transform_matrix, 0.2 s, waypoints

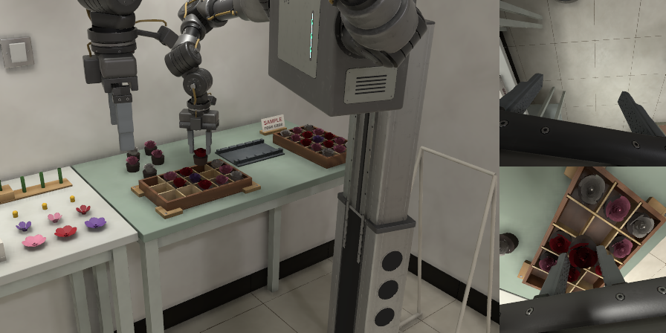R 266 -385 119, 0 0 -100, -88 47 0, 40. L 555 302 453, 0 0 -100, 0 100 0, 110. Base. Camera 627 1109 738, -30 -86 -40, -95 33 1
right matrix: -0.469 -0.883 0.000 0.266 -0.883 0.469 0.005 -0.385 -0.004 0.002 -1.000 0.119; gripper: 0.040
left matrix: -1.000 0.000 -0.001 0.555 0.000 1.000 0.001 0.302 0.001 0.001 -1.000 0.453; gripper: 0.110
base: 0.000 0.000 0.000

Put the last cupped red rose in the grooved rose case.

right matrix: -0.469 -0.883 -0.004 0.239 -0.883 0.469 0.007 -0.371 -0.005 0.007 -1.000 0.118; gripper: 0.038
left matrix: -1.000 0.000 -0.001 0.555 0.000 1.000 0.001 0.303 0.001 0.001 -1.000 0.453
